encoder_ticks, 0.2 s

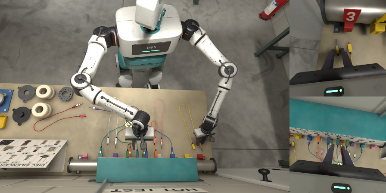R joints 104 24 -95 77 83 -84 63, 624 -141 271, 36 -6 -93, -18 -98 -1, 29. L joints 86 35 -117 66 79 -42 47, 662 299 16, 42 3 -91, 8 -100 0, 29. Torso joints 356. Base. Camera 657 -198 1214, -30 14 -94, 17 98 9
3227,2324,972,2921,2990,1096,2767,29,3023,2446,711,2800,2947,1570,2581,29,356,0,0,2048

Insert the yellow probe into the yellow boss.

3227,2324,972,2921,2990,1096,2767,29,3023,2447,712,2799,2949,1571,2577,0,356,0,0,2048
